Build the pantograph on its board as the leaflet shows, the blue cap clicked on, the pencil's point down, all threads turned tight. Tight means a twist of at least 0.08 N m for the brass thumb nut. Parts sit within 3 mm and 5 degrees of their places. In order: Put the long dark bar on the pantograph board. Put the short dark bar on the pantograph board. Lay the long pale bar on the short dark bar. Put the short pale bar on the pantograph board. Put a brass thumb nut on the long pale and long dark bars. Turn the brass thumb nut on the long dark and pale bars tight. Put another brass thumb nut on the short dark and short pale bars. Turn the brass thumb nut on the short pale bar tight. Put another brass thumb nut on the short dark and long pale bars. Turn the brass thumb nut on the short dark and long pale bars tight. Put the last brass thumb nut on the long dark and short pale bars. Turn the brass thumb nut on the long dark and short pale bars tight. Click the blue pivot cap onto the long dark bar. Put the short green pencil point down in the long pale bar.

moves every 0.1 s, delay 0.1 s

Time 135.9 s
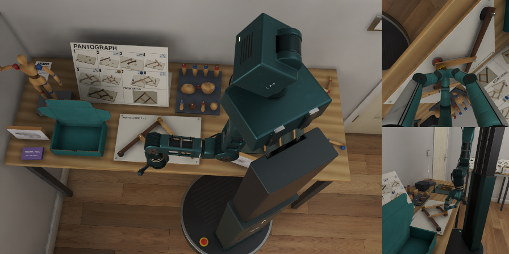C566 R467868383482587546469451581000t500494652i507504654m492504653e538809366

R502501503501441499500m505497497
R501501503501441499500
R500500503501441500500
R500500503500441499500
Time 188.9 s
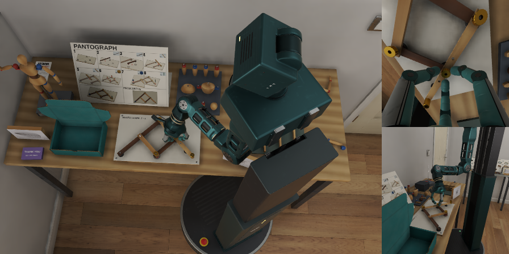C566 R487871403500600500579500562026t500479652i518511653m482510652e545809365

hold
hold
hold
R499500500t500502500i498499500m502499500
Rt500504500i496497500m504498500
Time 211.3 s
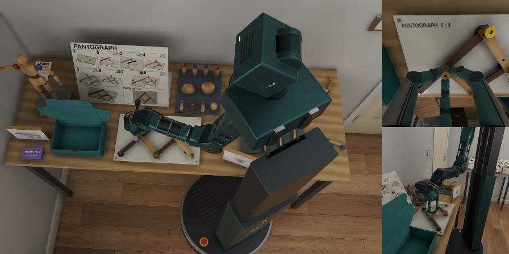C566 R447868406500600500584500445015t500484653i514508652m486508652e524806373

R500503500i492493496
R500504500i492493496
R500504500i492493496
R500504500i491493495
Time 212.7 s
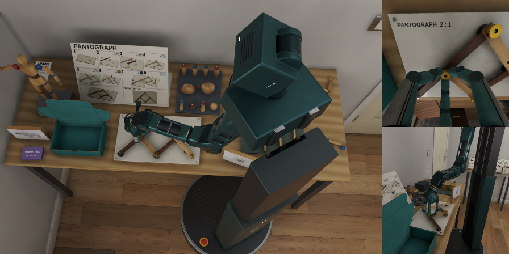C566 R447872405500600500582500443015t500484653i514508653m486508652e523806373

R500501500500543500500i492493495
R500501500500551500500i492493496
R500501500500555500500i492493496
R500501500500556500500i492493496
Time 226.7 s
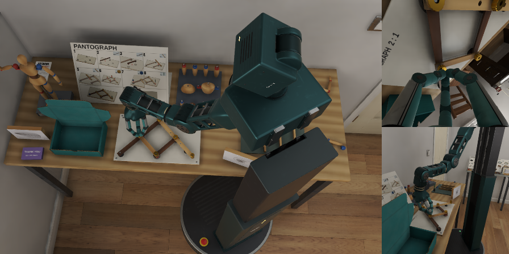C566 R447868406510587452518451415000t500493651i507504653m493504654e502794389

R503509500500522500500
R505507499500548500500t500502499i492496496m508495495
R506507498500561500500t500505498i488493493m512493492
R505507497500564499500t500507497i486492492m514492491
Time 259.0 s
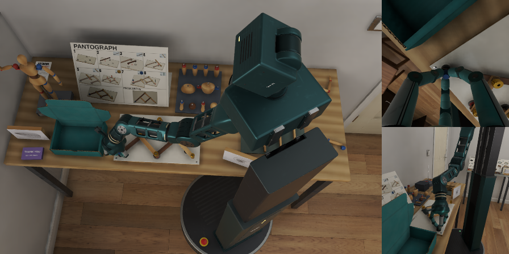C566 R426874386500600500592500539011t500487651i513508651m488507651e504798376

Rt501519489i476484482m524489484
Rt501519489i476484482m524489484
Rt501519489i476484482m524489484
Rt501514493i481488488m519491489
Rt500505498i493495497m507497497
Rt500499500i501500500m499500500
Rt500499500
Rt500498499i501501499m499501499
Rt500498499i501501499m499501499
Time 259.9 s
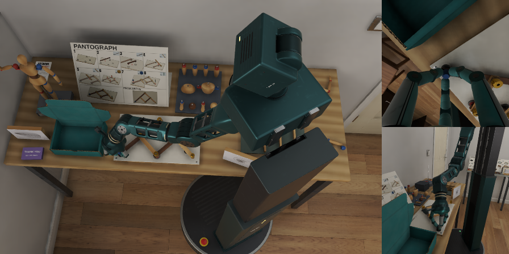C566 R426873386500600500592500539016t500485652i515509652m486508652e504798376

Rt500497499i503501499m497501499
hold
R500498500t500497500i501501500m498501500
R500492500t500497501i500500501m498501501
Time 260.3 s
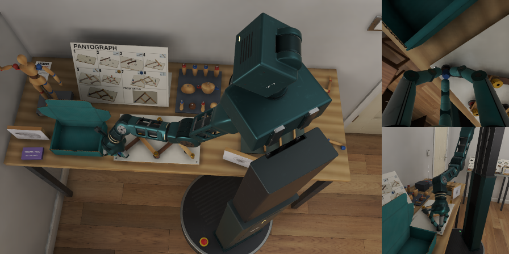C566 R426873386500600500592500539021t500482651i517510651m484509651e504798376

R501486501500498500500i500500501
R506484503503492501500t500498501i501500501
R512486506506485502500
R520490509509478502500
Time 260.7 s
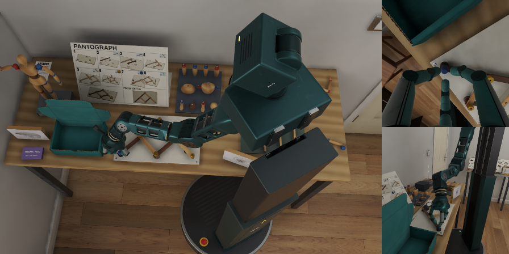C566 R427868386499600503589500546024t500480652i518510652m483510652e506799376

R526493512512473503500
R533494515516469503500
R537495518518467503500
R541495520519466503500
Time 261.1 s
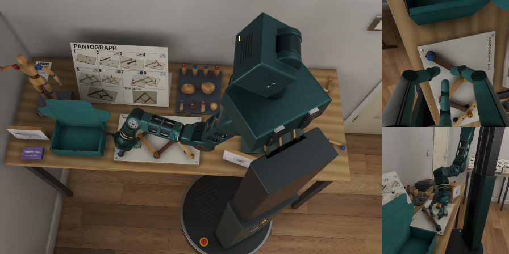C566 R438865392490598519565492576025t500479652i518510652m482510652e516804375

R544495522520467502500
R547494525521467502500
R549494527521467501500
R550494528521467499500
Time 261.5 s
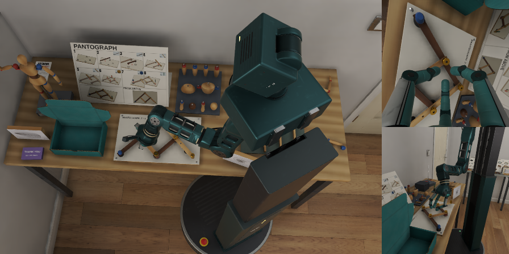C566 R456862402472589537524470592025t500479652i518510652m482510652e534808370

R550493528520468498500
R549493527518469496500
R548493526517470494500
R547493524516471492500
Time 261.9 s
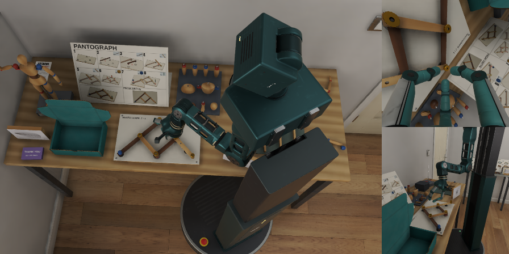C566 R476859413455579542482446582025t500479652i518510652m482510652e549809363

R548492523515472490500
R548492520513473489500
R550492518512474488500
R552492516511475487500
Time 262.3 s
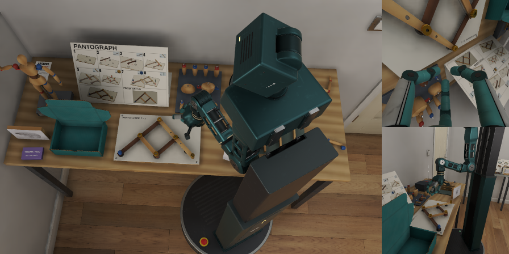C566 R495855422448577536446437556025t500479652i518510652m482510652e551808356

R556492514509476485500
R560492512507477483500
R563493511504477481500
R566494510501479480500
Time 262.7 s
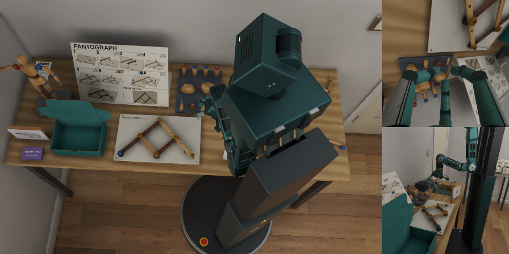C566 R519852426452584527420446526025t500479652i518510652m482510652e548808352

R568496509499480478500
R566498509497482477500
R562500509495484477500
R555503510494485478500
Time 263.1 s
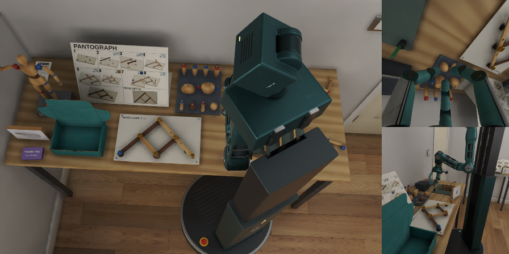C566 R546850429472595514404471502025t500479652i518510652m482510652e545808357

R548506510494486480500
R537509511494488483500
R528511510495490486500
R517513507497494491500
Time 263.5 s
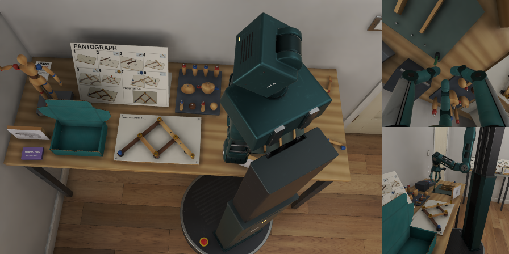C566 R564853432495600502401495485025t500479652i518510652m482510652e544809363

R508512503
R502508501
hold
hold
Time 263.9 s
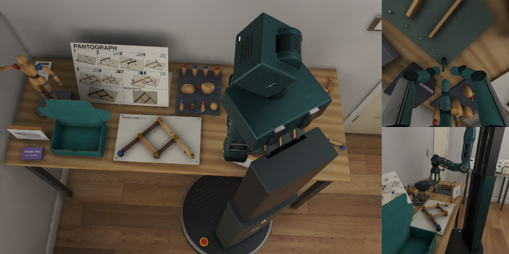C566 R568857433500600500402500481025t500479652i518510652m482510652e544809365

hold
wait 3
R501501501500499500500
R503502502
R503505503
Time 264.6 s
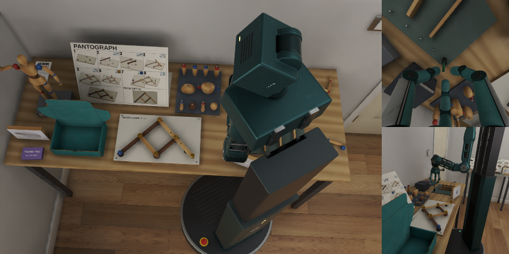C566 R568858433500600500402500480025t500479652i518510652m482510652e544809365

R503508502
R501513501
R500517500
R500516499
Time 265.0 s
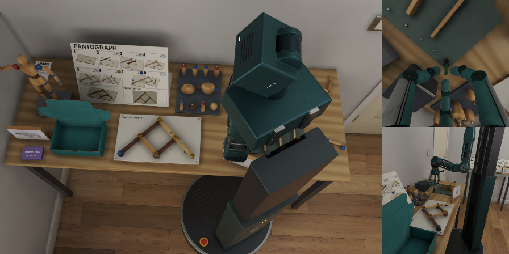C566 R569862434500600500402500481025t500479652i518510652m482510652e544809365

R500512500
R500506500
hold
hold
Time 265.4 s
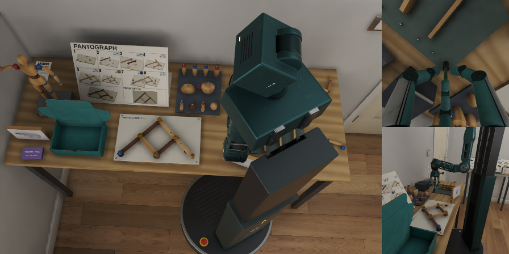C566 R569866434500600500402500480025t500479652i518510652m482510652e544809365

hold
Rt500504500i496498500m503498500
hold
Rt500504500i496498500
Rt500504500i496498500m503498500
Rt500504500i496498500m503498500
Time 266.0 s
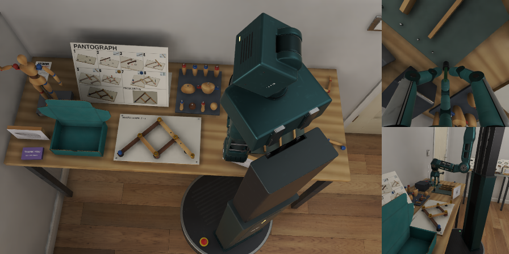C566 R569866434500600500402500480018t500483652i515509652m485509652e544809365

Rt500504500i496498500m503498500
Rt500504500i496497500m504498500
Rt500504500i496497500
Rt500504500i495497500m504498500
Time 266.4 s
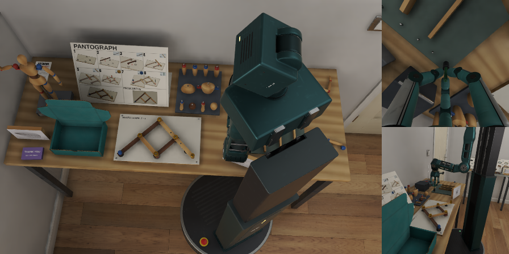C566 R569866434500600500402500480009t500488652i511506653m488507652e544809365

Rt500504500i495497500m504498500
Rt500501499i497498498m502499499
Rt500504497i493496495m506497496
Rm507496495
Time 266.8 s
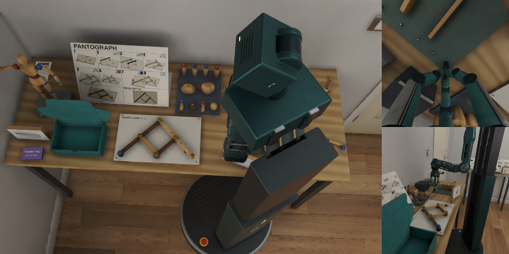C566 R569866434500600500402500480004t500490653i508505653m490506653e544809365

Rm506496496
hold
hold
R500493500
R500484500
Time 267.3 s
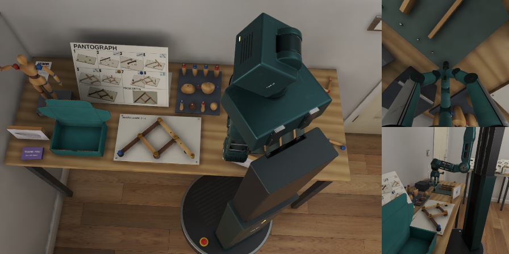C566 R569866434500600500402500480003t500490652i508504652m491505652e544809365

R497474499
R492470497501498499500
R475475491502494496500
R457484484504490494500
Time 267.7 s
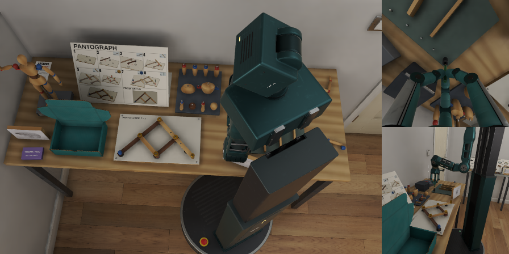C566 R567857434501600501402501480003t500490652i508504652m491505652e544809364

R442491481506489494500
R435494481508489495500
R432496484511488498500
R432498486512486500500
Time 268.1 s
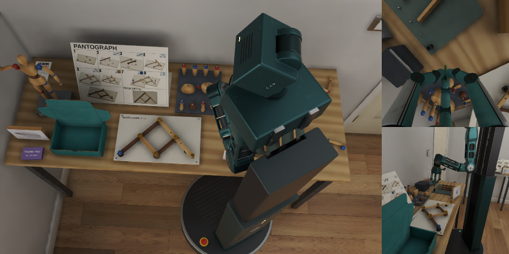C566 R546851427509599510407512466003t500490652i508504652m491505652e549808355

R432501485513481501500
R432502481512476500500
R438503472509470498500
R445504464506466495500
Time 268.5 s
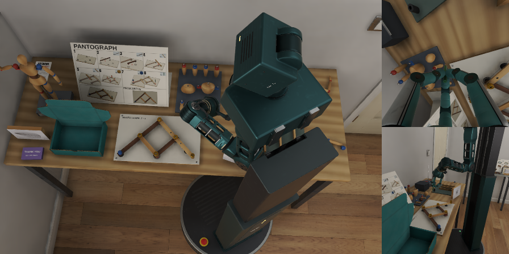C566 R519851421506595530418522447003t500490652i508504652m491505652e556808358

R462504457498464492500
R478503453491465491500
R494502452485467492500
R504502455482470493500
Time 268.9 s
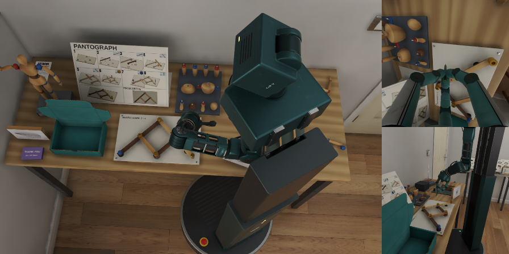C566 R502852404500595531454528416003t500490652i508504652m491505652e560808364

R508500462482473495500
R508499468484476497500
R507500475488480498500
R506500481491484499500t500504498i494496496m505496497
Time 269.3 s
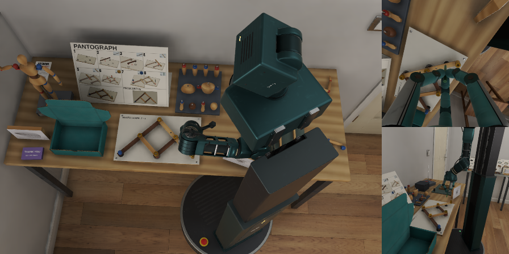C566 R504852388500600509492509401003t500490652i508504652m491505652e568806366

R504502488494490500500
R502504494497495500500
R501504498499498500500
R500502499
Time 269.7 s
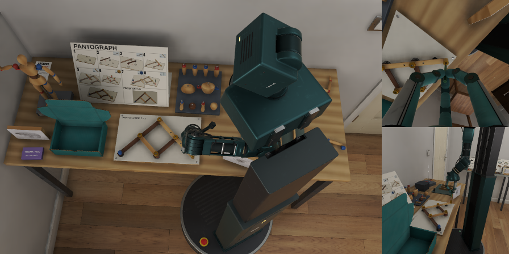C566 R506853382500600500508500400003t500490652i508504652m491505652e573804367

Ri494495496m505496497
Ri494495496m505496497
Ri494495496m505496497
Ri494495496m505496497
Ri494495496m505496497
Ri494495496m505496497
Ri494495496m505496497
Ri494495496m505496497
Ri494495496m505495497
R499502500502500499500i494495496m505495497
R499503499503500499500i494495496m505495497
